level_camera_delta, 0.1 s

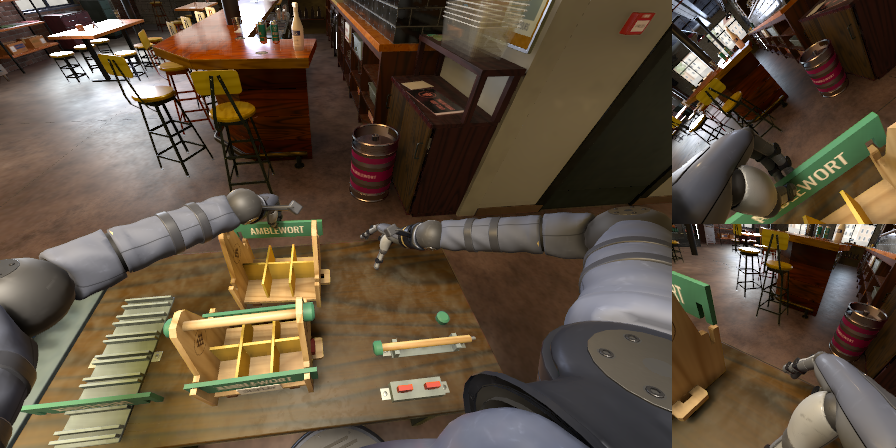R 109 617 488, -45 89 -8, -22 -3 97, 96, tips 15 -12 123, 24 105 124, 7 106 126, -10 41 66, -21 39 59. L -176 520 510, 0 99 13, 1 13 -99, 3, tips 15 -39 124, 23 -57 125, 6 -56 125, -10 -42 56, -22 -42 51. Base. Camera 723, 0 72 70, 100 0 0

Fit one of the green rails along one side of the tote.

R499500500t500501501i501500500m500500500l500500500 L503505499500499500497t502478491i498510496m500510495r500500500l500500500 B500500500
